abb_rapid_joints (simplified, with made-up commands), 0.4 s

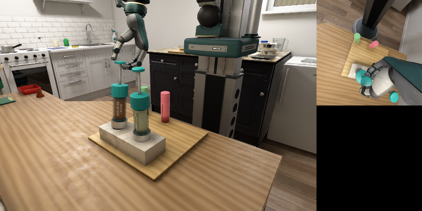R joints -7 33 94 44 -150, 640 45 274, 67 -22 -71, -64 32 -70, 26, tips 15 24 125, 24 66 125, 7 64 126. Torso joints 739. Base. Camera 976 530 365, -66 -65 -38, -70 72 -2
MoveAbsJ [-7.4,33.3,93.6,44.2,-149.7], v10, fine, tool0;
g_MoveTo 26.5;
Set_thumb [15.1,23.9,124.6];
Set_index [23.9,66.4,125.4];
Set_middle [6.5,64.5,125.6];
Set_torso [739.2];
Set_base [0.0,0.0,0.0];

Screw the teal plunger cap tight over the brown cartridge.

g_MoveTo 11.6;
Set_thumb [15.2,29.3,124.3];
Set_index [23.9,58.4,125.5];
Set_middle [6.6,55.1,125.7];
Set_base [0.1,0.0,0.0];
